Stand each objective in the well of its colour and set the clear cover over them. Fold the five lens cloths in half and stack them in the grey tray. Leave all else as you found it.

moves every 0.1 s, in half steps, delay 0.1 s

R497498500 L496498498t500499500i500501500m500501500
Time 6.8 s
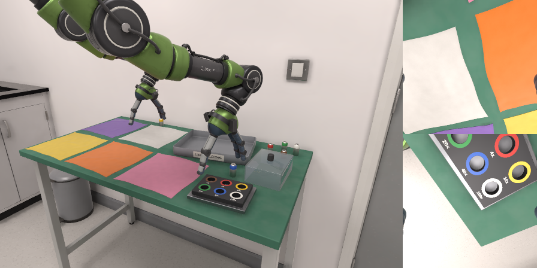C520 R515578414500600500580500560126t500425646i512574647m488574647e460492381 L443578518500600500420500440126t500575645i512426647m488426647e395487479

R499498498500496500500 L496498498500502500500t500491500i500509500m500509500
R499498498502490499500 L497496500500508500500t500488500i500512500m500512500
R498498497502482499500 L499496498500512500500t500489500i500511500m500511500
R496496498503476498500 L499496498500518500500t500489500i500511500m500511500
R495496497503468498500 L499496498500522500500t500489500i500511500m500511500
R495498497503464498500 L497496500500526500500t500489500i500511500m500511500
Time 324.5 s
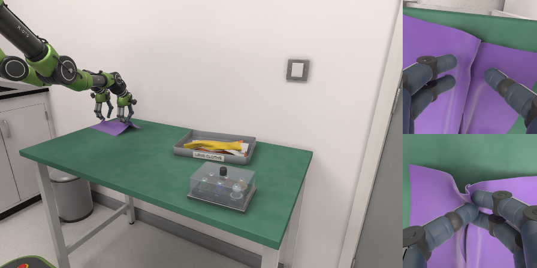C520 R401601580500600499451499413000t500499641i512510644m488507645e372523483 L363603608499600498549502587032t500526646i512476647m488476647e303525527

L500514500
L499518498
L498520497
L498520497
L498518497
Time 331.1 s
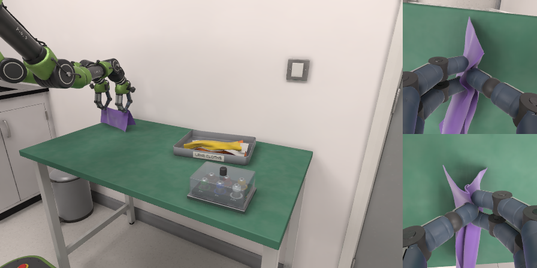C520 R401583580500600500451500413000t500499641i512510644m488507645e372526481 L364585608500600499548501587000t500505641i512490645m488491645e301528525

R502446493 L499424488502500499500
R506448488 L500430480502498499500
R510456480500502500500 L498444466500494500500
R513462472 L500458454500492500500
R517472466500504500500 L501474443501490502500
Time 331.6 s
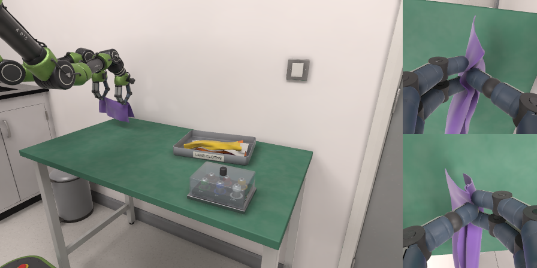C520 R402573578500600500450500413000t500499641i512510644m488507645e372527479 L364572603501600500546500589000t500505641i512490645m488491645e300530522

R517478464 L503486439501490502500
R517486464500504500500 L503492439498490501500
R514492463500504500500 L504496444498492501500
R514496466 L504496446500492500500
R513498467500504500500 L503498449500492500500
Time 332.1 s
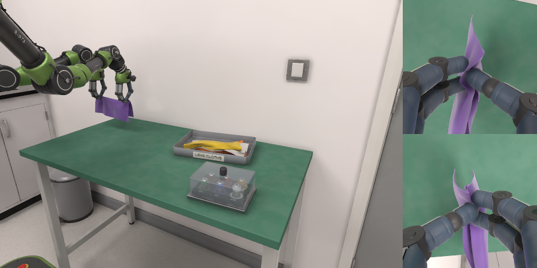C520 R406570571500600500448500414000t500500641i512510644m488507645e373531474 L364570591500600500540500592000t500505641i512490645m488491645e299535514

R512496470 L503498452500492500500
R512496470 L503498455
R510498474500502500500 L504496459500494500500
R509496475 L503498462500494500500
R508498478500502500500 L504498466500494500500
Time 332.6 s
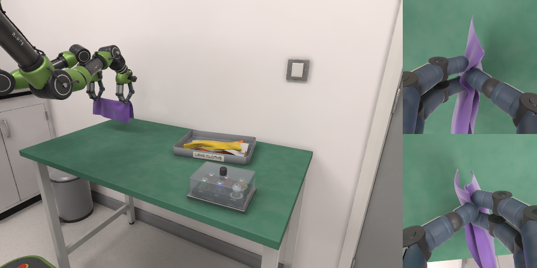C520 R408570565500600500447500415000t500500641i512510644m488507645e373534470 L365570582500600501536499593000t500505641i512490645m488491645e298537509

R507498479 L504498469498496501500
R505498481500502500500 L503496472498496501500
R505496483 L501498476
R503496488500502500500 L500498484500498500500
L500498490
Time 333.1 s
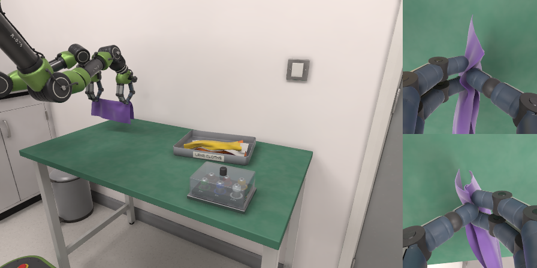C520 R410569562500600500446500416000t500500641i512510644m488507645e373535467 L366570577500600500533500594000t500505641i512490645m488491645e297538506

L499498496
hold
hold
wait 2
B500498500
B502493500
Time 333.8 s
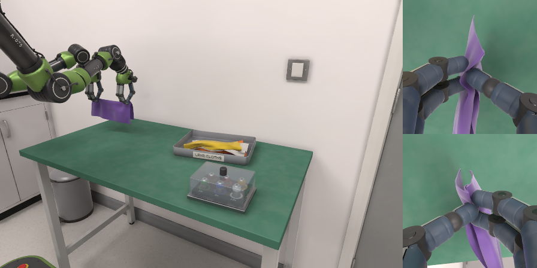C520 R410569562500600500445500416000t500500641i512510644m488507645e373535467 L366570577500600500533500594000t500505641i512490645m488491645e298539506

B505486500
R503500498 B507478500
B509470500
B511462499
B514456499
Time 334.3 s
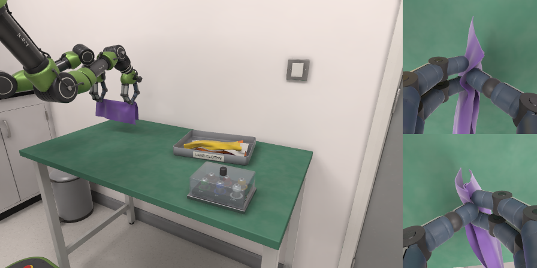C520 R420569559500600500446500416000t500500641i512510644m488507645e386535464 L376570574500600500533500594000t500505641i512490645m488491645e310538503

B515450499
B517445500
B518440500
B520436500
B520432499
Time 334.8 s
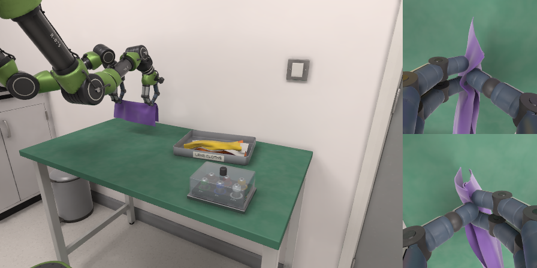C520 R448569552500600500445500416000t500500641i512510644m488507645e415535456 L405570567500600500533500594000t500505641i512490645m488491645e339539495

B521429499
B522428499
B523428499
B522428499
B521429499
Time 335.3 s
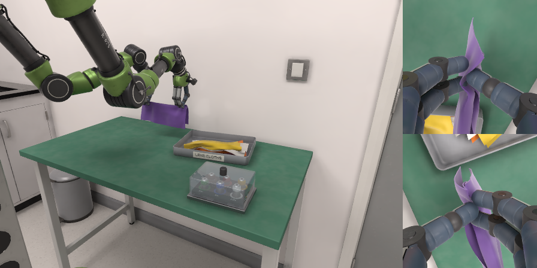C520 R486569541500600500445500416000t500500641i512510644m488507645e453535446 L443570557500600500534500594000t500505641i512490645m488491645e377539485

B521431500
B520434499
B519437499
B518442499
B516447500
